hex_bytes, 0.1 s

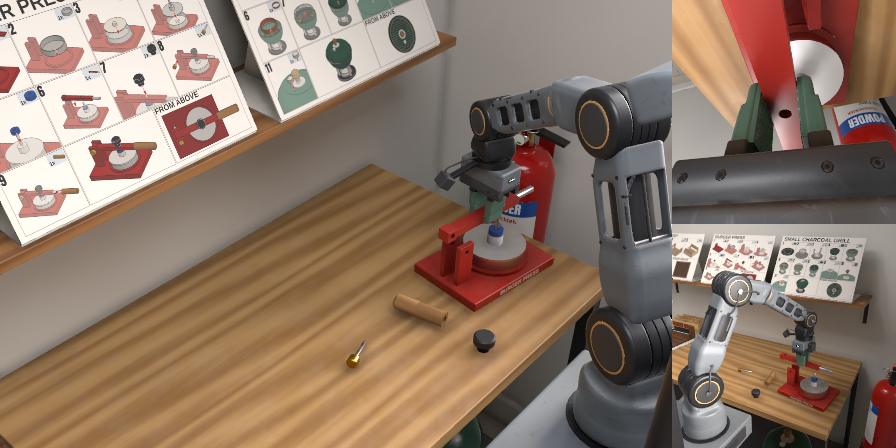R 271 912 1343, 0 100 -1, -65 1 76, 24. Base. Camera 1068, 0 57 82, 100 0 0

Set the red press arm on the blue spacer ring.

74A83583A7F07FD81CFE6800800800
